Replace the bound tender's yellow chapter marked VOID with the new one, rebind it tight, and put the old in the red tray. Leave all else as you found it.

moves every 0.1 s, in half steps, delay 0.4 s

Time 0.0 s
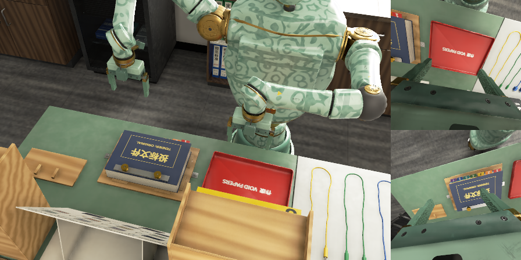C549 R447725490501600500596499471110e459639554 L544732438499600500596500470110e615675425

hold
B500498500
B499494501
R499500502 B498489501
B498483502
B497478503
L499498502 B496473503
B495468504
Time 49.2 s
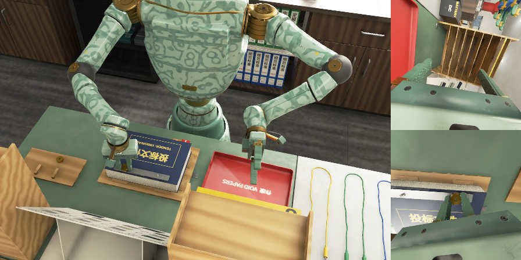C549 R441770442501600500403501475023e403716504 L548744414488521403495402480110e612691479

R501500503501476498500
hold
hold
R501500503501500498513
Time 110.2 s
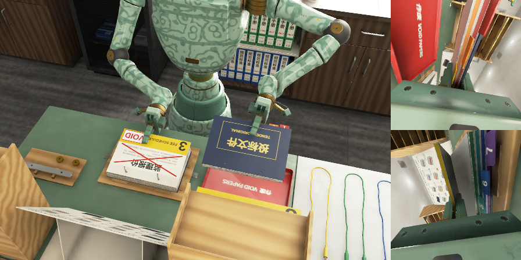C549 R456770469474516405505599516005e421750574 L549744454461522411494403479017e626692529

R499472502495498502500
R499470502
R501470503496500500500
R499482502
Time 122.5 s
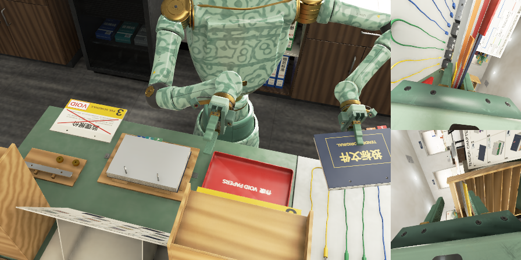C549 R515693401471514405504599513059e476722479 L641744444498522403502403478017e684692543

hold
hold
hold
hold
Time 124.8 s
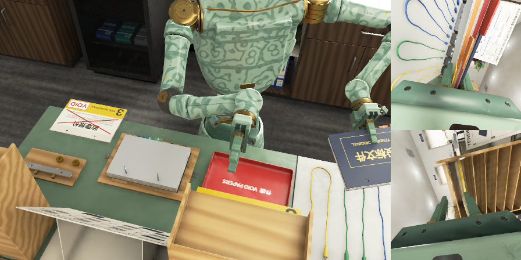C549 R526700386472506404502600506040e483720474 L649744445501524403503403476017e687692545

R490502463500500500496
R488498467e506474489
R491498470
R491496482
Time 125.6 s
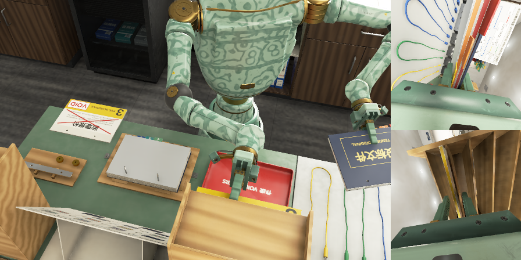C549 R524705366472500404500600500031e489712470 L649744445501524403503403476017e687692545

hold
R499498502
hold
hold
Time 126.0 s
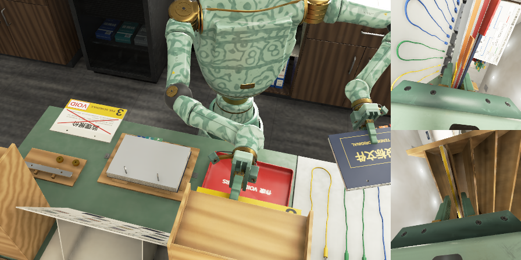C549 R524705366472501404500600500004e488712470 L649744445501524403503403476017e687692545

hold
hold
R499496502
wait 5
R503490515
R508486532
R514488555
R520494578
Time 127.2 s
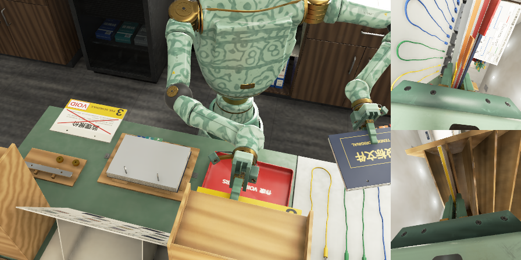C549 R524705366472501404500600501005e488712470 L649744445501524403503403476017e687692545

R522494586
R522496586
R524498587e498538521
R523496589
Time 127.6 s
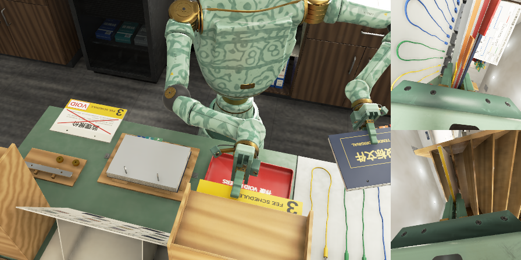C549 R527703375473501404500600501005e485717472 L649744445501524403503403476017e687692545

R524496592
R525498595
R525496597
R525496595e526538527
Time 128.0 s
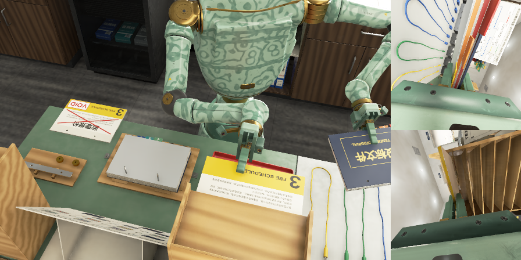C549 R532703394473501404500600501005e485726477 L649744445501524403503403476017e687692545

R516498560
R504498522
hold
hold
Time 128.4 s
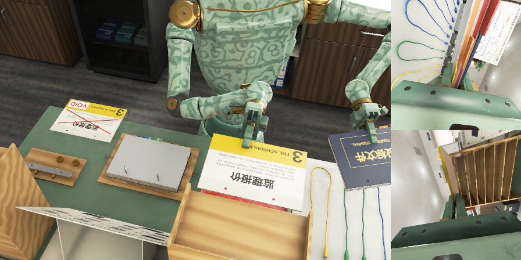C549 R537703414473501404500600501005e490736484 L649744445501524403503403476017e687692544

R501496503
hold
hold
R498498504496500498500
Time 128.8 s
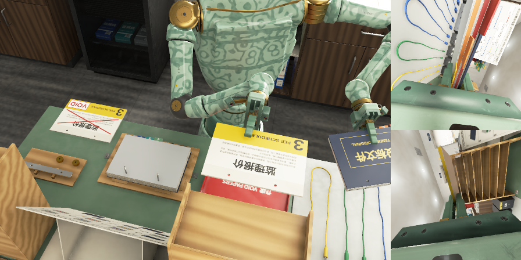C549 R538703419472501404500600501005e491737485 L649744445501524403503403476017e687692545

hold
hold
hold
hold
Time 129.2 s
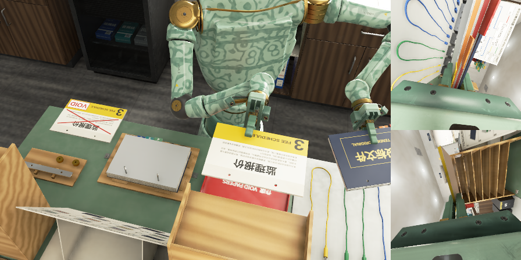C549 R539703419472501404500600501005e491737485 L649744445501524403503403476017e687692545

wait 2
B500500499
B496496494
B489488484
B483481473
B477475463
B471470455
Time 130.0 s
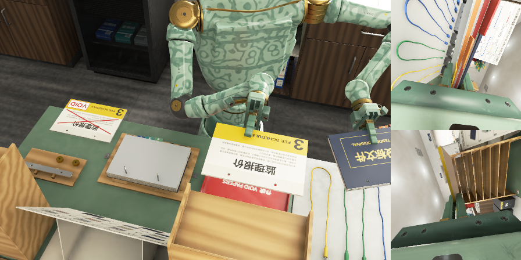C549 R537703420472500404501600500005e489737486 L648745444501524403503403476017e686692544

R498496504 B467467449
B464464445
B463463444
B465463445
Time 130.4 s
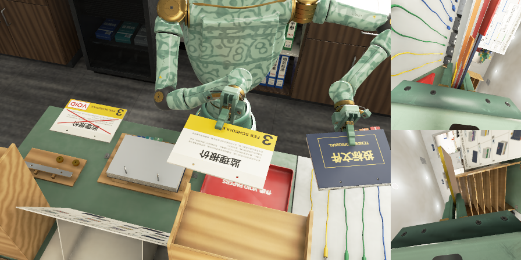C549 R509703430461500408501600500005e469737501 L621744443490524403500403476017e671692538

B467465448
B470470454
B475475462
B481480471
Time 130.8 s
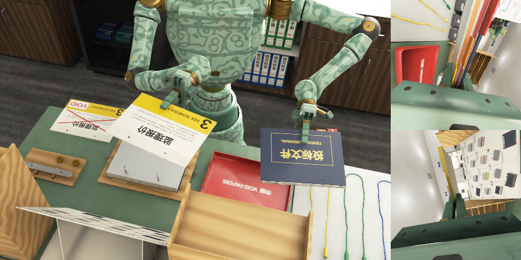C549 R468703453446500416501600500005e441737529 L581744446474524406496403476017e646692531

B488487482
B496494493
hold
hold
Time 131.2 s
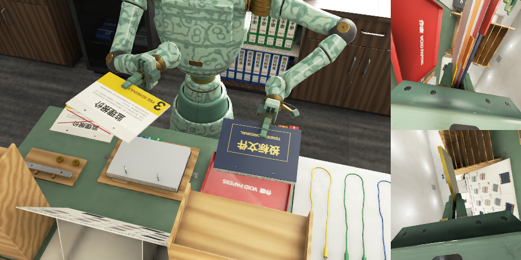C549 R442703474437500423501600500005e424737552 L553744453463524410493403477017e628692530

hold
hold
hold
hold
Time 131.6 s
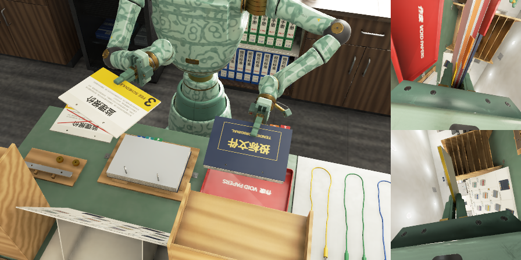C549 R439703475436500423501600500005e422737555 L550745454462524411493403477017e626692530

hold
hold
L499498502500500500500
hold
